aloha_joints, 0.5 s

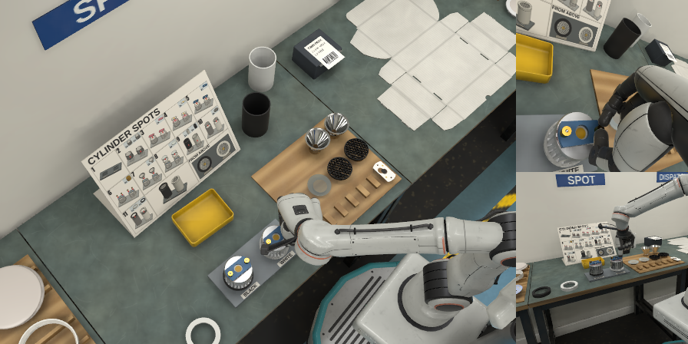R joints -37 -9 121 -61 76 73, 480 161 87, 1 2 -100, 76 -66 -1, 0, tips 24 52 154, 27 80 156, 9 64 89, -14 61 79, -31 59 72. Torso joints 325. Base. Camera 214 678 1566, 26 -36 -89, -76 -65 4
[-0.642, -0.165, 2.111, -1.069, 1.326, 1.281, 0.00, 0.024, 0.052, 0.154, 0.027, 0.080, 0.156, 0.009, 0.064, 0.089, -0.014, 0.061, 0.079, -0.031, 0.059, 0.072, 0.325, 0.000, 0.000, 0.000]

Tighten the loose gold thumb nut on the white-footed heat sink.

[-0.669, 0.046, 1.893, -1.149, 1.767, 1.522, 0.00, 0.026, 0.058, 0.152, 0.027, 0.074, 0.154, 0.009, 0.063, 0.089, -0.014, 0.062, 0.079, -0.031, 0.059, 0.072, 0.325, 0.000, 0.000, 0.000]
